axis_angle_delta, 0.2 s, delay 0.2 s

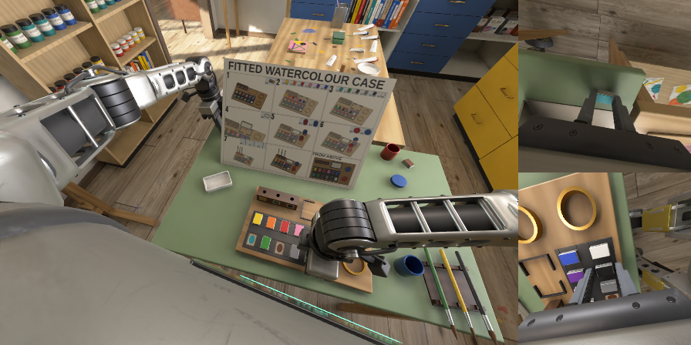R 231 -59 38, 0 0 -100, -100 -7 0, 39. L 567 330 19, 1 -21 -98, 100 4 0, 29. Base. Head 20 56. Camera 107 24 510, 53 19 -83, 34 -94 0

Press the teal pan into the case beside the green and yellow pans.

right position: 3.2 -1.9 3.3; rotation: -0.26 -0.11 0.96 1.5
left position: 1.8 0.2 5.5; rotation: 0.22 -0.20 -0.95 0.1; gripper: 1.9
head: -0.1 0.0
